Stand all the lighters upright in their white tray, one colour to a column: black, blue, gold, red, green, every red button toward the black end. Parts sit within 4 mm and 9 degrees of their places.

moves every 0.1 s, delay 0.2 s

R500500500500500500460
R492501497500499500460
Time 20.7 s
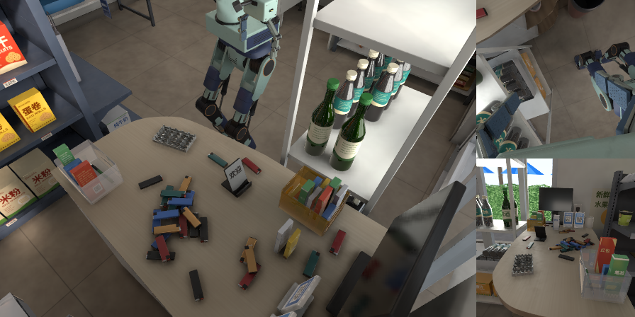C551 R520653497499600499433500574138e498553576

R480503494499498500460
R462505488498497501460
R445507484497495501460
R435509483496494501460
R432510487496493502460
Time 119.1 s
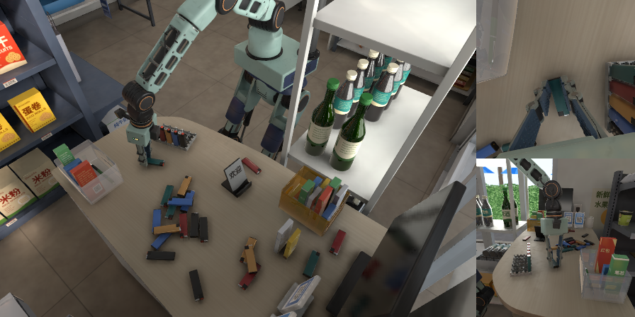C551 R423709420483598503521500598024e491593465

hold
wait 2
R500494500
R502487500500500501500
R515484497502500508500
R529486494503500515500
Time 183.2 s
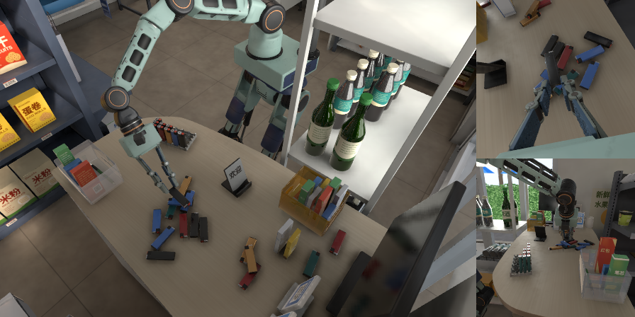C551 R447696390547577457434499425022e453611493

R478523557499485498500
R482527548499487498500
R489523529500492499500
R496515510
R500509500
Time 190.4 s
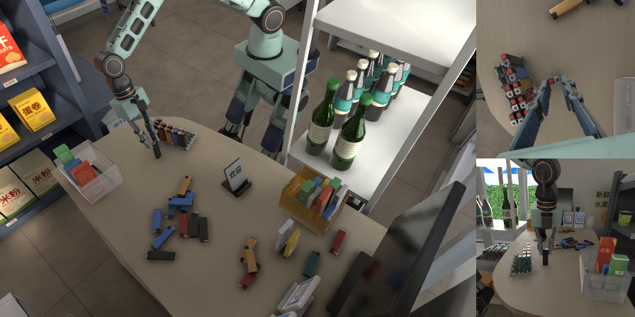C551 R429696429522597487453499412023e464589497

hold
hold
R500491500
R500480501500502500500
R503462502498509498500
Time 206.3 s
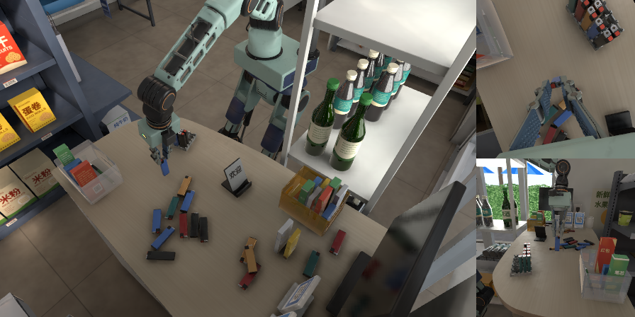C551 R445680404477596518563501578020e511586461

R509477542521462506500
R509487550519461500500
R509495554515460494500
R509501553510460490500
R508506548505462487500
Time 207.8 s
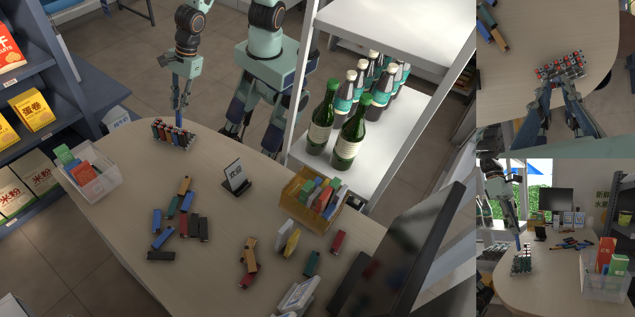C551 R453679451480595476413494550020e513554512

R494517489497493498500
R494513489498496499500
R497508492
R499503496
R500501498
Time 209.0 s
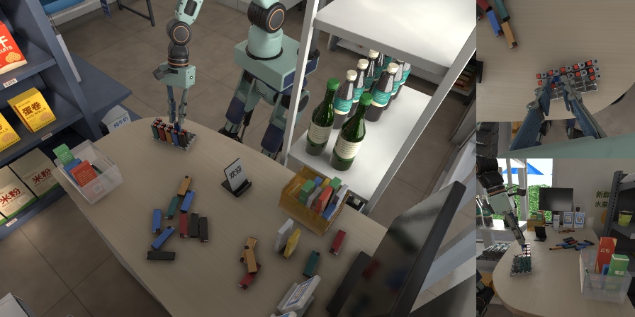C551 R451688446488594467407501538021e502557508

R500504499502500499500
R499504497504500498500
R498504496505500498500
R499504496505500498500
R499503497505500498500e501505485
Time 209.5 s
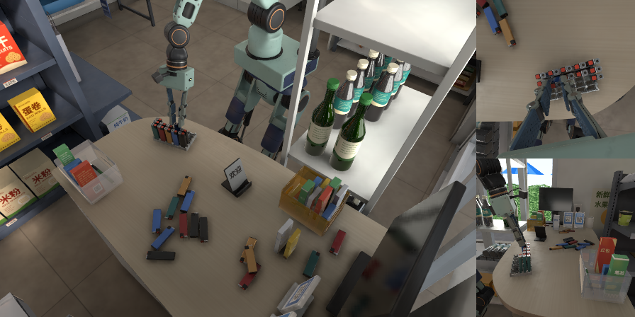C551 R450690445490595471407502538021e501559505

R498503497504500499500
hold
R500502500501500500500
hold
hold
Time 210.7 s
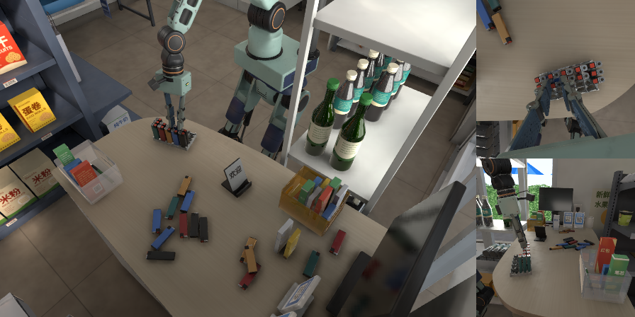C551 R450691444492597478407501538021e501561500

hold
R500500500
R500494500
R500485500500502499505
R501479497498516496500
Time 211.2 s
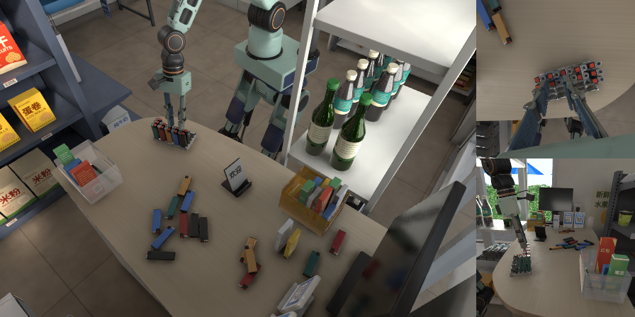C551 R450690444492597478407501538029e502560500

R501478492496532493500
R503484488496540491500
R504490485496542490500
R505495480495543489500
R506497475495543489500
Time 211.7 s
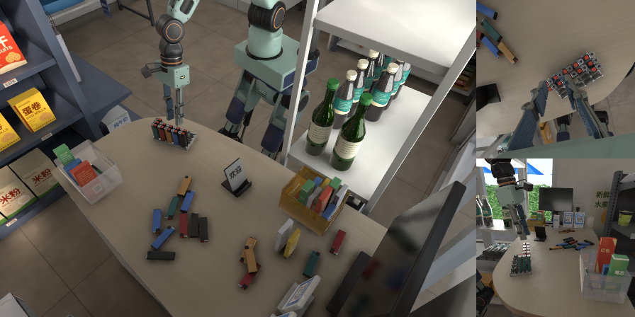C551 R451680441492597476437514576034e508558501

R507498472495542489500
R507498469495542489500
R508499466495543489500
R509501464495543488500
R509503465494543488500
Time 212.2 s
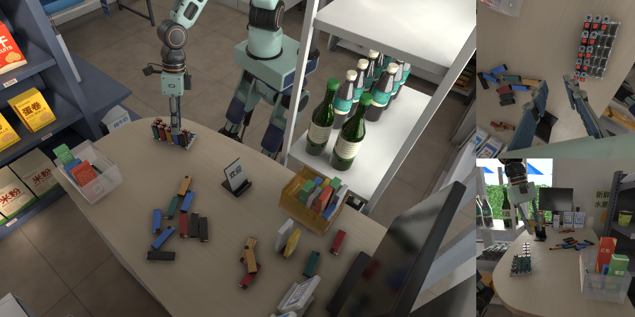C551 R454679426492596473515528595034e512561491

R507506467494543488500
R507511470494543488500
R507517472494542487500
R505525477494542487500
R504534483494542487500
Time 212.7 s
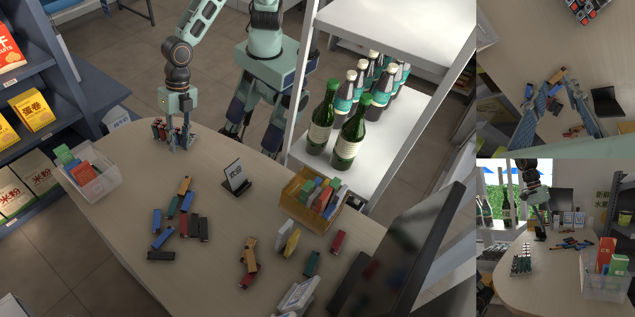C551 R458683407492595470584523549034e517569477

R503543488495541487500
R502545491495537488500
R502534495496524492500
R501518499e498509492
R500507501
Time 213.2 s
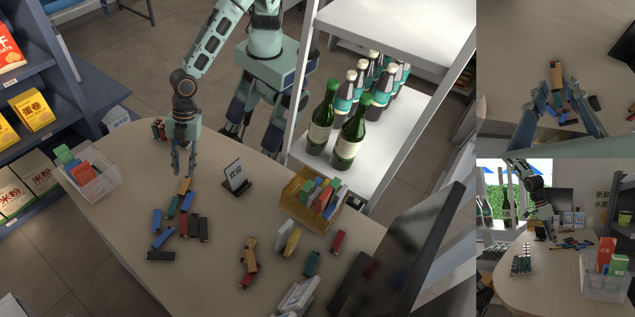C551 R460703399491594467597501477034e517581464

hold
hold
R500500501
hold
R500505500
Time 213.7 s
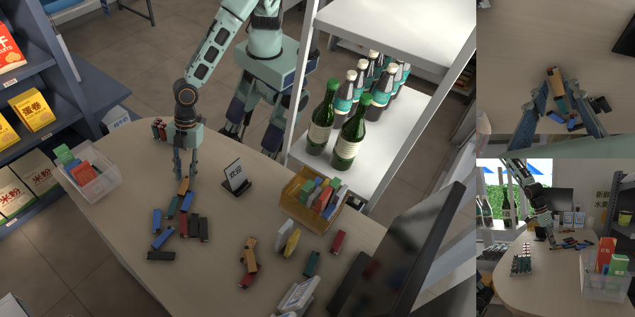C551 R460706399491594466596500474034e517582463

R501509500500499500500
R501510500
R500508500500500500480
R500504500
hold
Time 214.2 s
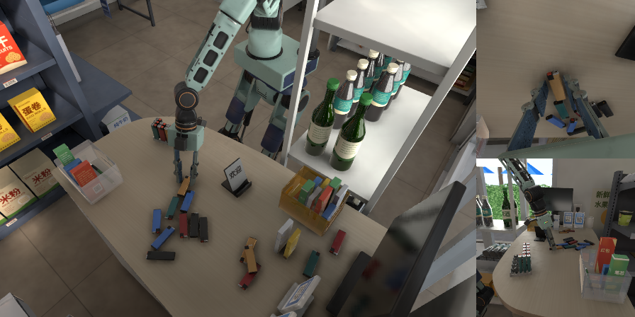C551 R460710399491594466597500474033e515584462

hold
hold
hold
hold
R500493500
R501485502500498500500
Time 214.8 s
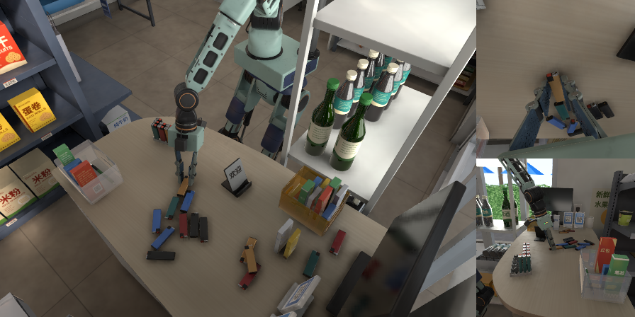C551 R460710399491594466597500474022e515584462

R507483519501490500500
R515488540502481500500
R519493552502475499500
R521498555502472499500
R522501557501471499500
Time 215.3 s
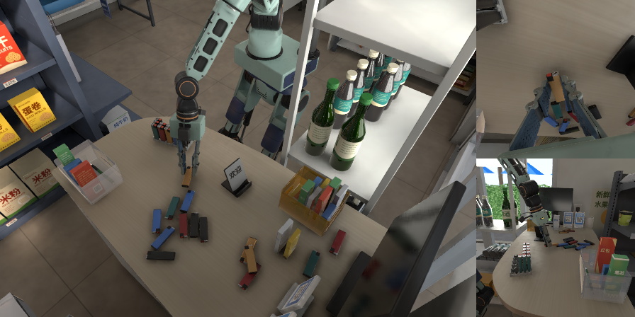C551 R465704410497594466600501494023e512573474

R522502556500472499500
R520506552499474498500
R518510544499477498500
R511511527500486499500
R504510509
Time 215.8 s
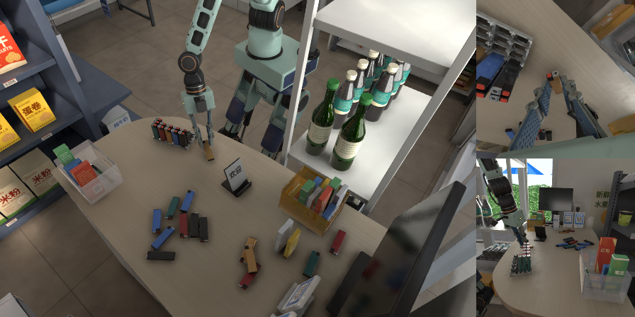C551 R477705440514594469590501544023e502565489

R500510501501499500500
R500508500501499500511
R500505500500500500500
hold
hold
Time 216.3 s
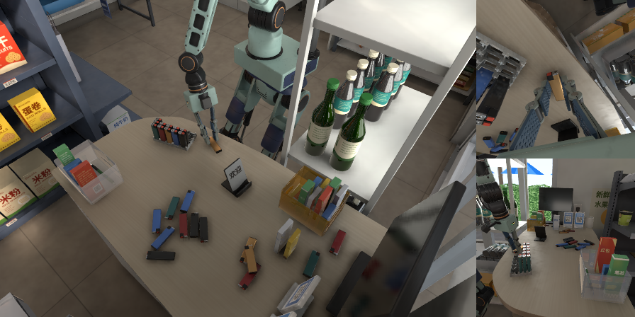C551 R479710444517594470586500551027e499567488

hold
hold
R499490500
R499482501497500498500
R499484504489499493500e488496516
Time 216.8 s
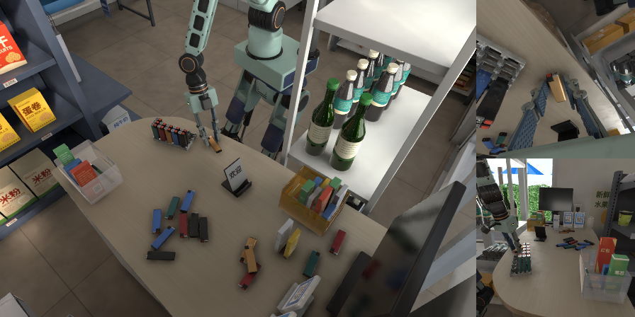C551 R478709444517594470586500551034e500566489

R497492507481500487500
R495498508473500483500
R494501508470500482500
R495505505479501488500
R498508501
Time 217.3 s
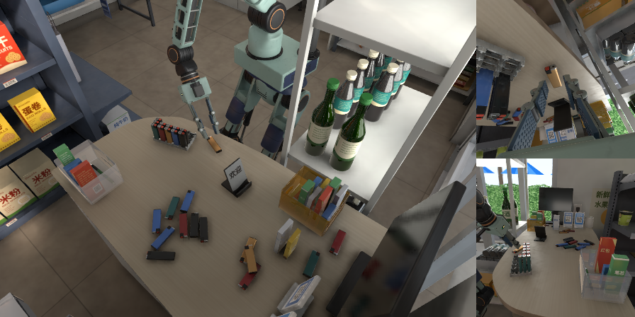C551 R477704448537570439586500552034e480573498

R501506499
hold
hold
hold
R499495502
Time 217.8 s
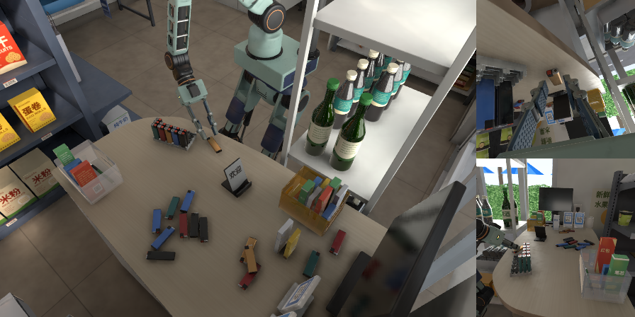C551 R476707448539564434586500551034e473578498

R497491503500499500500
R497493503
hold
hold
hold
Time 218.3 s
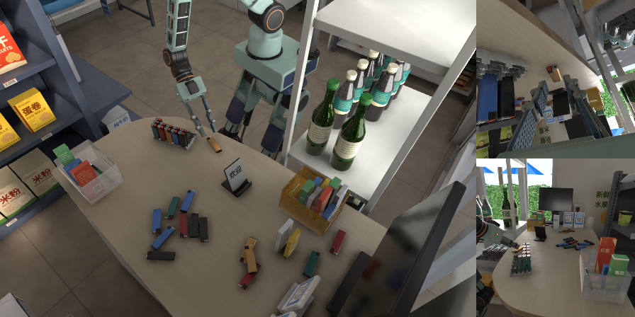C551 R475704449539564434586500552034e474576500

R500501500
R500503500
R499504500
R499505500
R500506500
R501506500
R500505500
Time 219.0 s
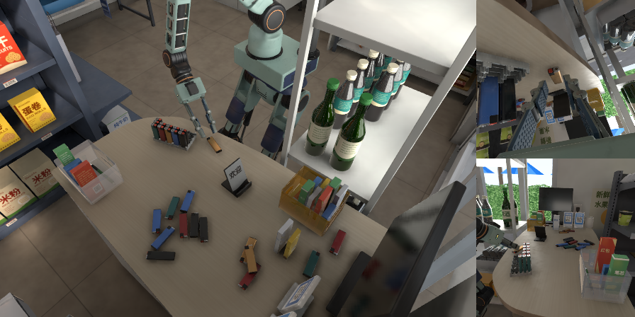C551 R475706449539564434586500552034e473578499

R500503500
hold
hold
R500500500500500500480
hold
hold
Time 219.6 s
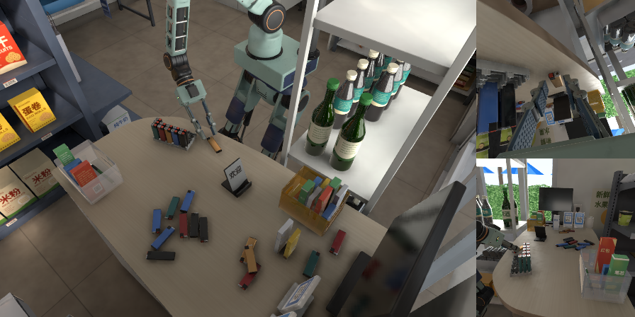C551 R475708449539564434586500552034e472579499

hold
hold
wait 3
R500500500500500500520
R500499500
R500492500
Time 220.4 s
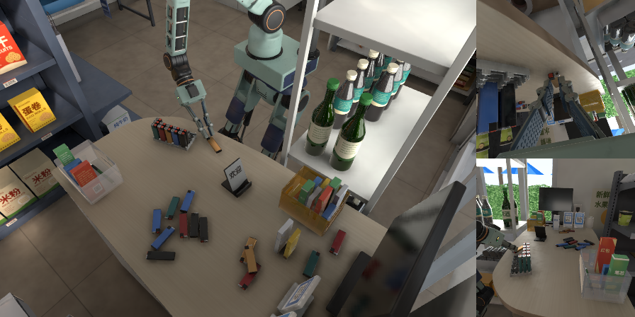C551 R475708449539564434586500552014e472579499

R500486500
R500490500
R500497500
hold
hold
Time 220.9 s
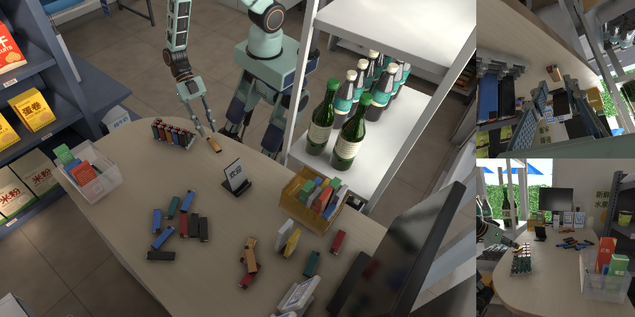C551 R475704449539564434586500552034e474576500

R502501498
R504502496
R504506497500499500500
R502509499
hold
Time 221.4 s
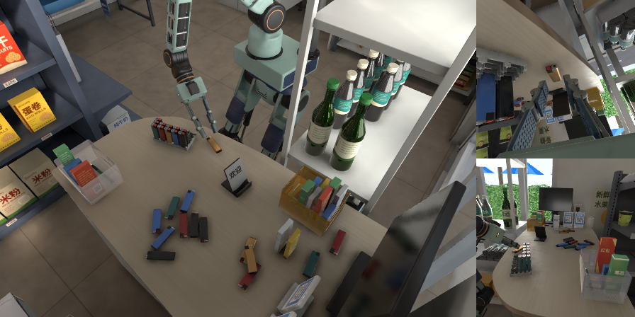C551 R476705448540564434585500552034e474577499

R500502500
R500500500
hold
hold
R499502500500501500500
R499504499
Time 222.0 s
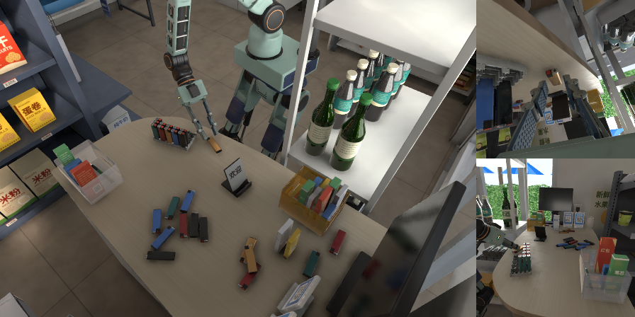C551 R476707448540564434585500552034e473578498

R500505499500501500500
R500506500
R500506501
R500505500
R500505500
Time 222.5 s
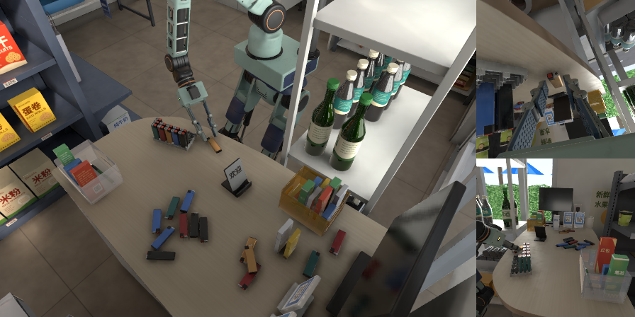C551 R476709448539564434586500551034e471580498

R500504500
hold
R500500500
hold
hold
hold
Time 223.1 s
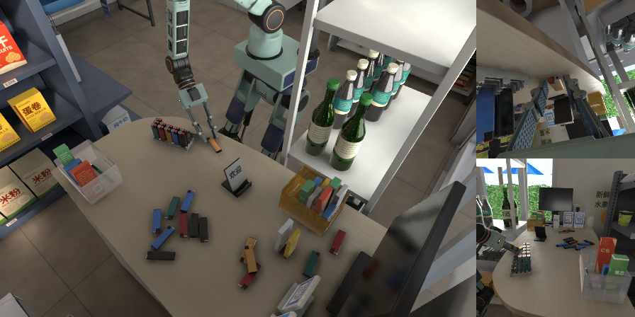C551 R476711448539564434586501551034e470581498

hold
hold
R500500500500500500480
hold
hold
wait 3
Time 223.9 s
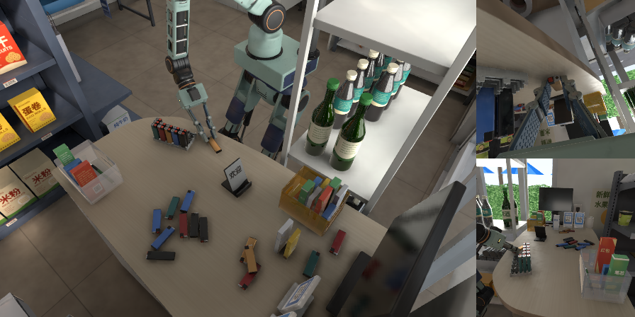C551 R476711448539564434586501551022e470581497

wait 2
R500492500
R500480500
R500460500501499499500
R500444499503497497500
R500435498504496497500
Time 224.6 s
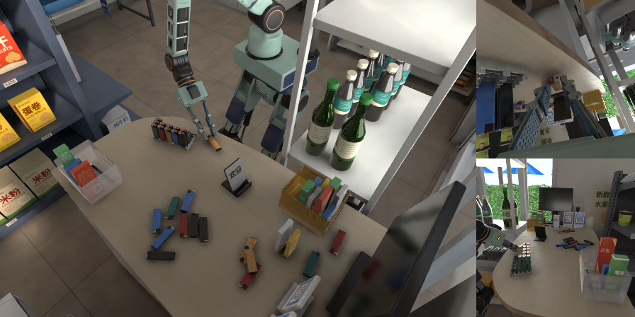C551 R476704448539564434586500551023e477574500

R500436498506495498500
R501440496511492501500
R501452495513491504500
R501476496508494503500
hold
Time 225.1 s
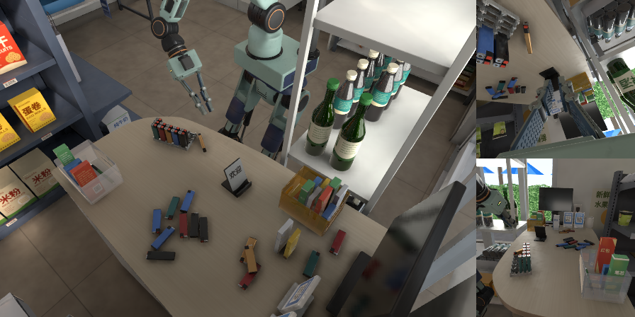C551 R476671447545573448581492558014e502557510

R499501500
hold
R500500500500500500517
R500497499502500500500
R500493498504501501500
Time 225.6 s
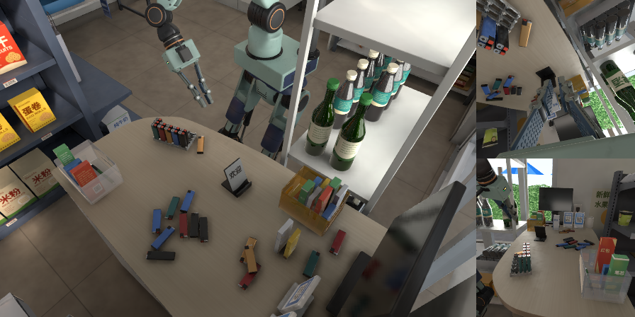C551 R477668446545576452579491561014e502557510

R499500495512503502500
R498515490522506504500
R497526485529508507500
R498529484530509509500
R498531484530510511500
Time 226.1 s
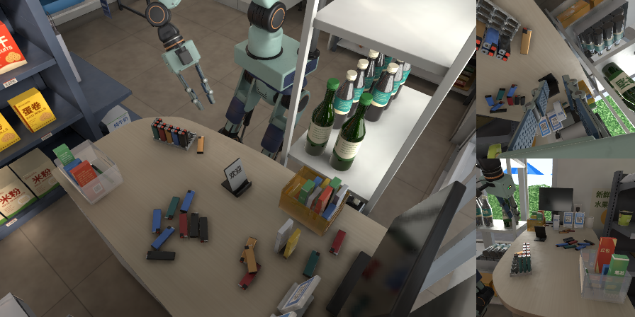C551 R476671443539587470583480552031e505558502

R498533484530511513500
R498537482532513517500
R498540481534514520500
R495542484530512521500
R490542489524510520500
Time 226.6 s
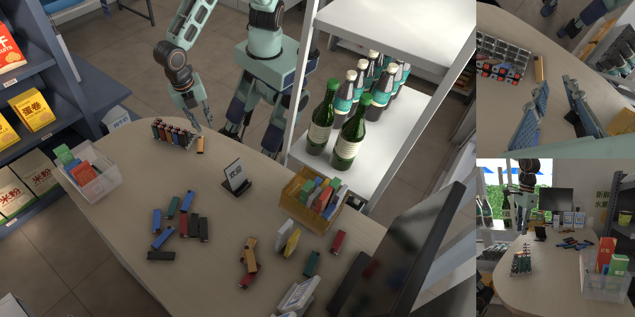C551 R474689434516596521596480519031e510576470

R489532496515506514500
R491519501507502506500
R494508503
hold
hold
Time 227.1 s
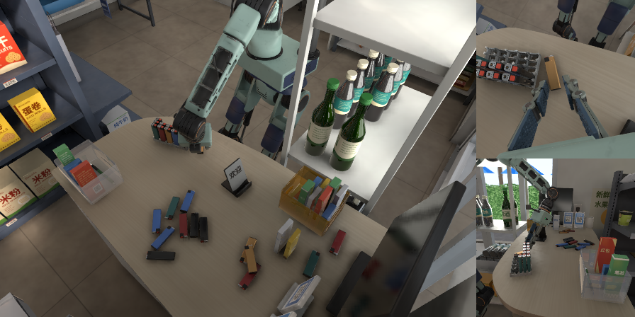C551 R470705430499586550600500503031e514597453

hold
hold
R500503499500501500500
R500506499
R500508499500501500500
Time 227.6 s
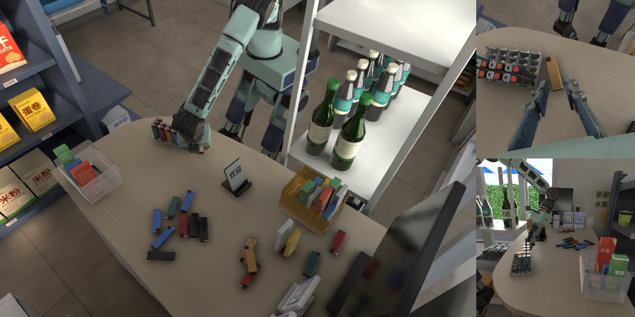C551 R469706430499587550600500502031e514597453

R500508500
R499507500
R499506500499500500483
R500504500
hold
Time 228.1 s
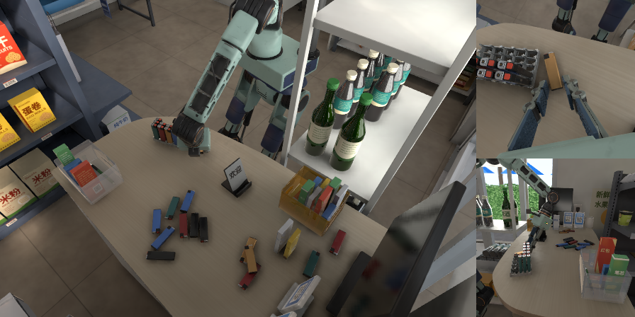C551 R469710430499587549600500501031e513599452

hold
hold
hold
R501499500
R505493498
R508487493500498500500
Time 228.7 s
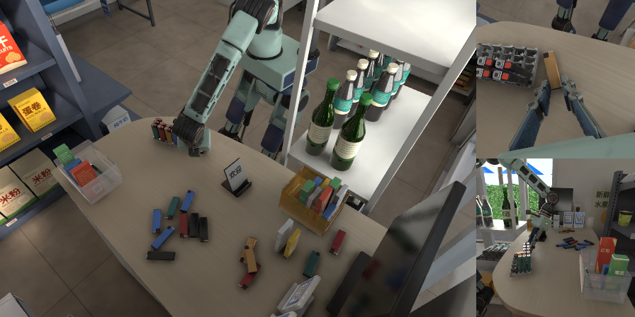C551 R469710430499587549600500501022e513599452

R504485474500486500500
R499489455500473500500
R494499448500468501500
R491507453501470501500
R493510472500481500500
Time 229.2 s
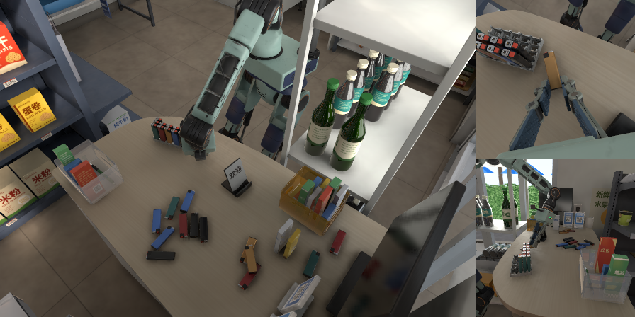C551 R470704416486587547596500528022e518603450

R497511490
R499509500
R500507500500500500511
R500504500
hold
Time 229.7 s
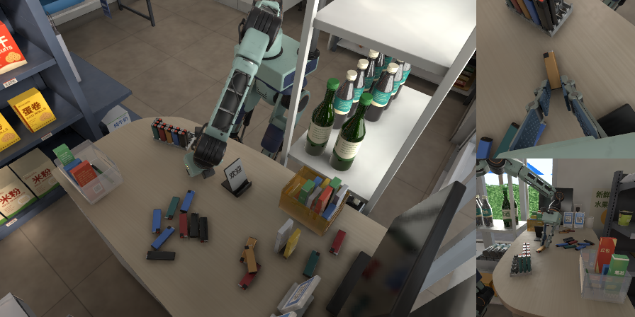C551 R468709406475587543587500549023e518610447

hold
R500500500
hold
hold
R500492500
R499484502498500499500
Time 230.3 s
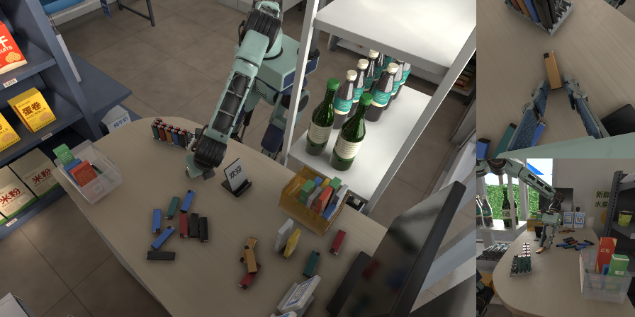C551 R468710406475587543587500549034e518610447

R494484509488500494500
R489489518478500487500
R486492526472500483500
R486496527469500481500
R487500525470500483500
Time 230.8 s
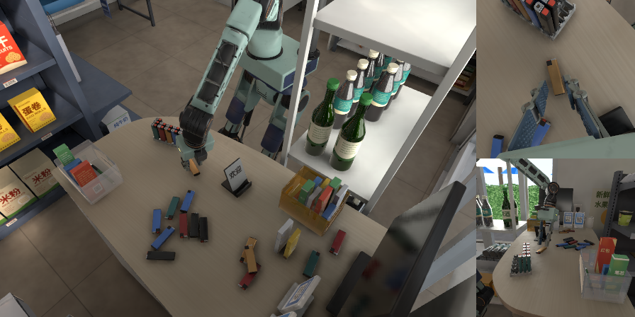C551 R464703413490598517587500549034e511586462

R487504520475501486500
R493507511486500492500
R498508503496500497500
hold
R500502499
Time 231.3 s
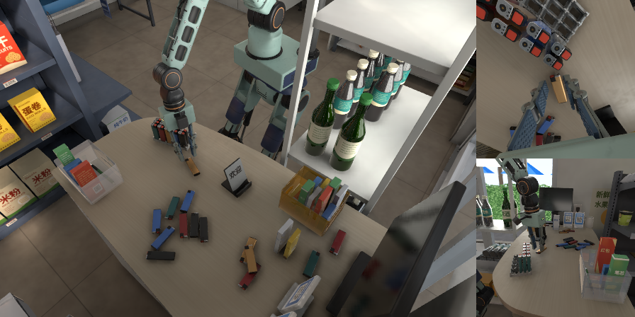C551 R459706422509598481587501549034e492575482

hold
hold
R500505500
R501510499
R500510499
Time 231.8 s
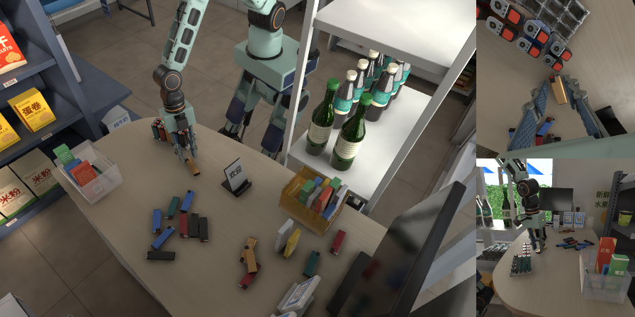C551 R459707422509598482587501549034e491576481

R500507499500500500480
R500504500
hold
hold
hold
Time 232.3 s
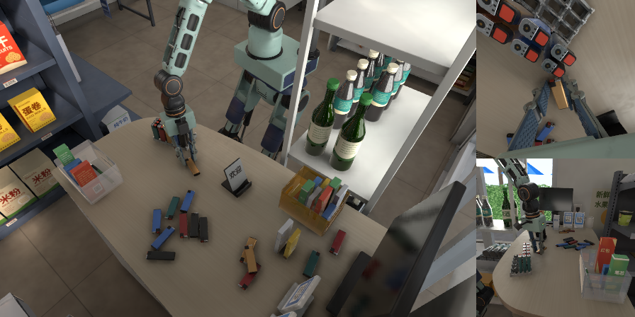C551 R459710421509598482587501549023e490578480

hold
R500499501
R500492500
R501483500499498500500
R504477504493487501500
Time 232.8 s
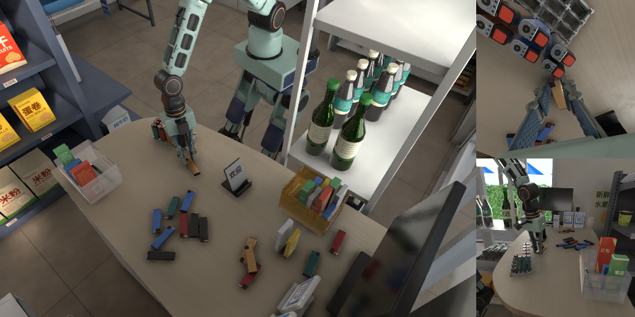C551 R459709422509598482587501549022e491577480

R507476508487475502500
R508480509485470503500
R508485508484470504500
R509489508484471505500
R508491509484473506500
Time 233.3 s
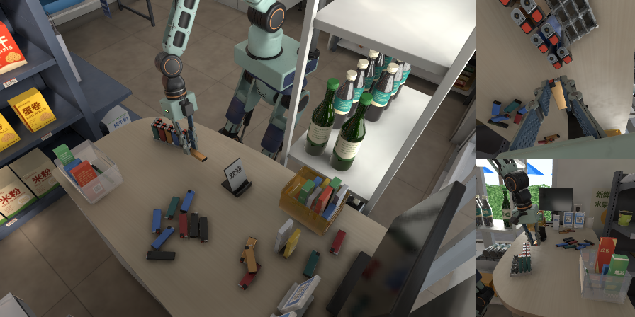C551 R463698425515593466559519579022e486569498

R508494508483473508500
R509496508482472509500
R509497509481472511500e465517550
R509498510479472513500e462525557
R510498510477471515500e461534561
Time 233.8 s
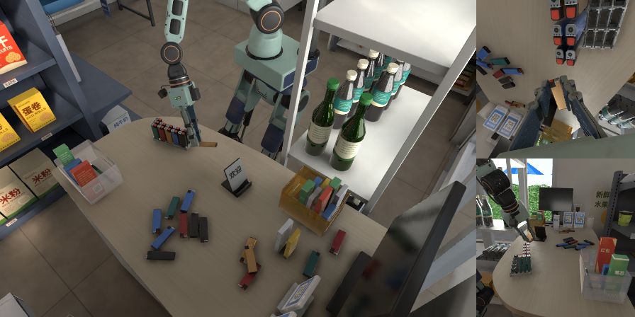C551 R468696430522583448507551586022e472572520

R511499510475471517500e462544564
R510499510474472519500e467552564
R511500510474474521500e474559561
R512500510473475523500
R512500510473477524500
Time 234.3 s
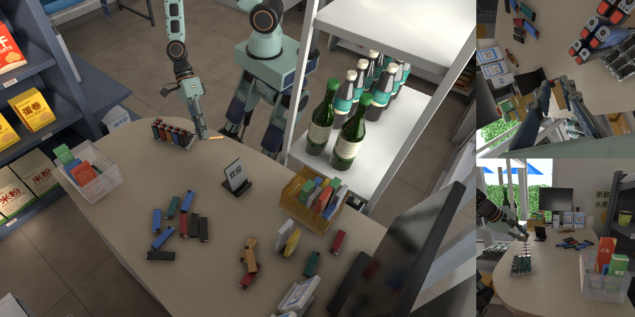C551 R474695436529564429447573543022e454596554

R511500510473479526500
R511499510472481527500
R512498510472483527500
R512498509473486527500
R512501508474488527500
